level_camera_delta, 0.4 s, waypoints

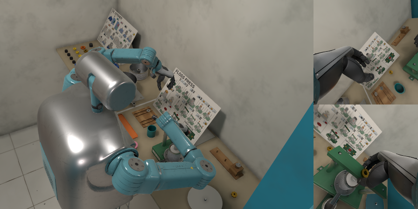R 209 1063 897, 2 100 -1, 85 -1 53, 34, tips 16 22 124, 24 71 126, 7 71 126. L 130 906 1113, 0 100 -1, -93 0 -37, 34, tips 15 -22 125, 24 -71 125, 6 -71 125. Base. Camera 1264, 7 68 73, 100 -10 0

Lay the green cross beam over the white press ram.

R500507499500500500485t504529491i498485496m499487495 L499500500500500500501t500500500i500500500
